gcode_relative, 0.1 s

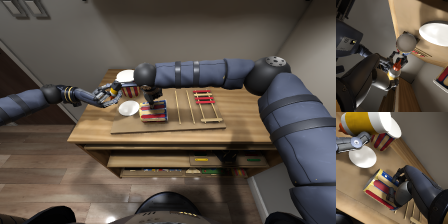R 515 80 112, -10 -10 -99, 98 13 -11, 7, tips 18 31 106, 18 61 107, 7 45 62, -10 43 56, -22 42 51. L 522 226 193, 64 -75 15, 67 64 38, 29, tips 15 -23 125, 24 -67 125, 6 -69 126, -10 -43 55, -22 -42 50. Base. Head 1 50. Camera 127 2 525, 64 1 -77, 2 -100 0

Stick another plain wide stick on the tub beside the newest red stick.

T1 G91 G1 X0.0 Y0.0 Z0.0 A0.0 B0.0 C0.0 S12.0
T1 M100 (thumb) 0.0 -1.3 0.7
T2 G91 G1 X0.0 Y0.0 Z0.0 A0.0 B0.0 C0.0 S14.5
